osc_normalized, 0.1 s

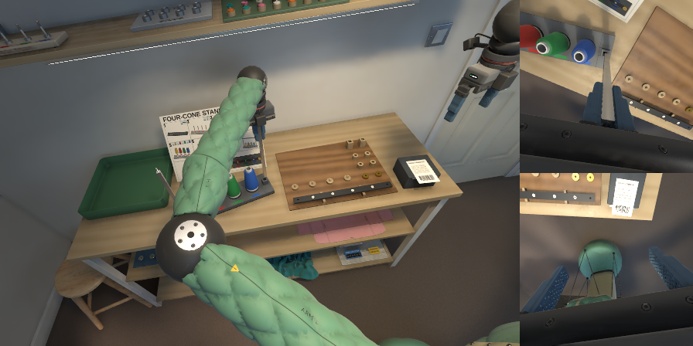R 580 -212 424, 0 0 -100, 0 -100 0, 110. L 919 251 281, 0 0 -100, -4 -100 0, 12. Base. Camera 270 464 855, 64 -19 -75, -39 -91 -11

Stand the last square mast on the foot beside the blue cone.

[0.000, 0.000, 0.000, 0.000, 0.000, 0.000, -1.00, -0.001, 0.009, -0.002, 0.000, 0.000, 0.000, 1.00, 0.000, 0.000, 0.000]
